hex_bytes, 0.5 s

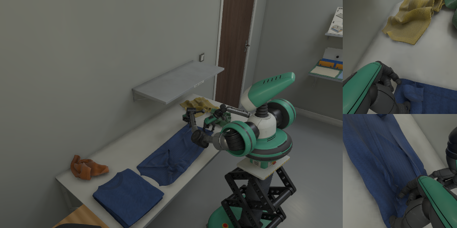R 275 1150 1581, -1 100 0, -100 -1 -8, 26, tips 15 19 124, 15 76 125, 6 44 74, -10 40 66, -21 39 59. L 128 1150 1676, 0 100 0, 18 0 -98, 26, tips 15 -19 124, 15 -75 125, 6 -44 74, -10 -40 66, -21 -39 59. Base. Camera 1170, -1 53 85, 100 2 0

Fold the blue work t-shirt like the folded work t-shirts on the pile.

8067FD8277E67FD800C587FF8467FF7FF7BB7FD800800800800800800800800800807801827800800800C3F8037D07FE7FB82F802800800800800800800800800800800800800
